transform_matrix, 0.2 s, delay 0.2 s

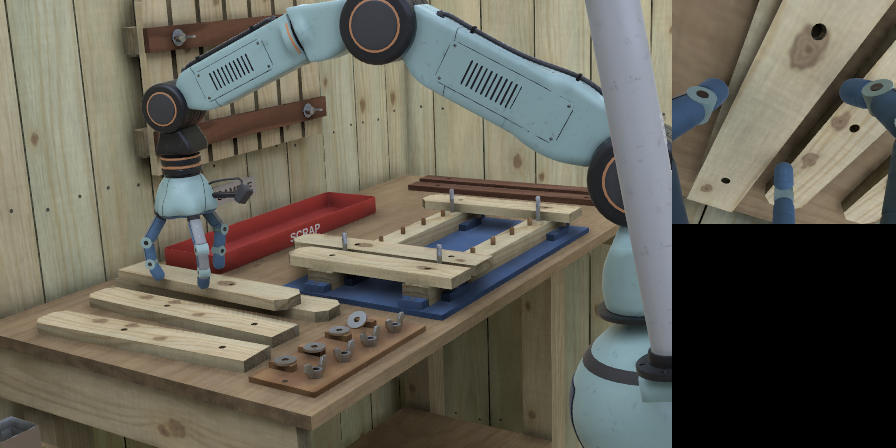R 611 55 49, -1 -1 -100, 17 99 -1, 92, tips 0 -54 147, 47 27 147, -47 27 147. Base. Camera -271 1234 467, 46 -86 -24, -89 -46 -6
matrix: -0.986 0.169 -0.011 0.611 0.169 0.986 -0.013 0.055 0.009 -0.015 -1.000 0.049; gripper: 0.092; thumb: 0.000 -0.054 0.147; index: 0.047 0.027 0.147; middle: -0.047 0.027 0.147
base: 0.000 0.000 0.000

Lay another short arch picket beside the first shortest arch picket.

matrix: -0.985 0.169 -0.011 0.612 0.170 0.985 -0.013 0.055 0.009 -0.015 -1.000 0.033; gripper: 0.083; thumb: 0.000 -0.050 0.147; index: 0.043 0.024 0.147; middle: -0.043 0.025 0.147
